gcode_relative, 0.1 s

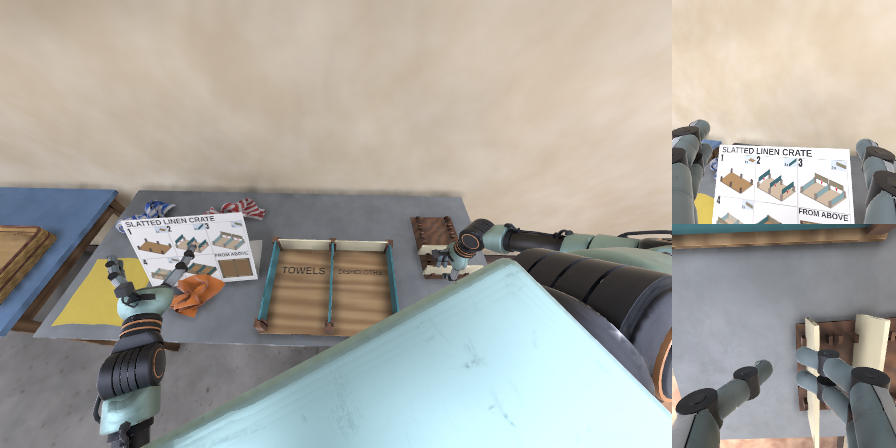R 251 -518 152, 0 0 -100, 90 -43 0, 20, tips 0 -19 146, 12 19 146, -12 18 146. L 511 250 433, 99 -11 -5, -11 -98 -17, 126, tips 0 75 145, 12 -74 147, -12 -74 147. Base. Head -25 55. Camera 119 -30 903, 52 -24 -82, -42 -91 0

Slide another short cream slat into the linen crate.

T1 G91 G1 X0.0 Y0.0 Z0.0 A0.0 B0.0 C0.0 S20.6
T2 G91 G1 X-0.4 Y-0.2 Z0.2
